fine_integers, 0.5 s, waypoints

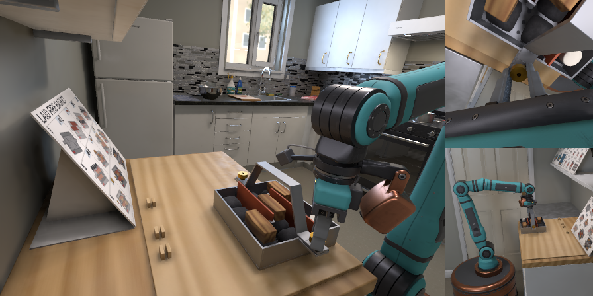R 456 120 81, 0 0 -100, -56 -83 0, 26. Camera 716 420 355, -22 -92 -32, -98 20 7
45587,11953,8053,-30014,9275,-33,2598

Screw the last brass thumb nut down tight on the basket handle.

45576,11938,8044,-18089,25715,-20,1206
